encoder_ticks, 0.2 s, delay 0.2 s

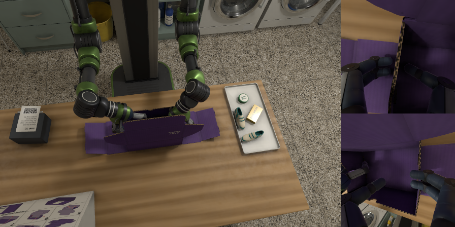R joints 0 17 91 61 -92 96, 603 -74 80, 20 35 -92, 6 -94 -34, 46, tips 0 -33 129, 12 30 130, -12 32 131. L joints -5 12 90 39 -77 85, 629 115 7, 42 0 -91, 0 -100 0, 24, tips 0 21 129, 12 -19 130, -12 -21 128. Torso joints 653. Base. Camera 973 -38 1010, -41 12 -91, 16 98 6
2045,2243,3085,2737,997,3141,46,0,-33,129,12,30,130,-12,32,131,1996,2180,3075,2490,1171,3014,24,0,21,129,12,-19,130,-12,-21,128,653,0,0,2048

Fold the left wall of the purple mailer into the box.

2050,2242,3061,2753,1004,3123,55,0,-33,129,12,40,134,-12,39,134,2002,2183,3083,2500,1158,3012,29,0,21,129,12,-20,130,-12,-29,133,652,0,0,2048
